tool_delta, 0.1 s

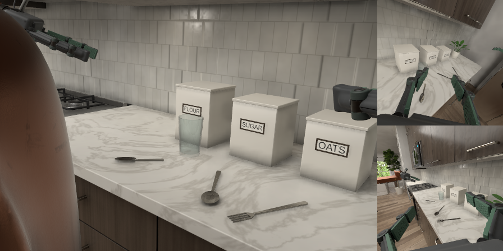R 218 40 357, -32 7 94, 92 -21 33, 138. L -247 55 836, 93 36 4, 4 0 -100, 72. Camera 352, 1 26 96, 100 -4 0

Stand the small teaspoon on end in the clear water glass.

R501499500500500500500 L495494520502494499464
